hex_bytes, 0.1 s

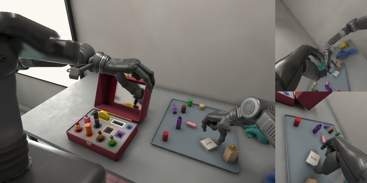R 290 495 466, 0 100 0, -41 0 91, 39, tips 15 9 125, 15 84 125, 6 44 74, -10 40 66, -21 40 59. L 19 273 443, 60 79 -13, -77 62 16, 28, tips 15 -25 124, 24 -68 126, 6 -68 125, -10 -41 66, -21 -39 60. Base. Camera 559, 0 53 85, 100 0 0

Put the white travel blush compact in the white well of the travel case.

7FE80482F80080080097B800800800800800800800800800800800800800800800800800800800800800B63800800800800800800800800800800800800800800800800800800
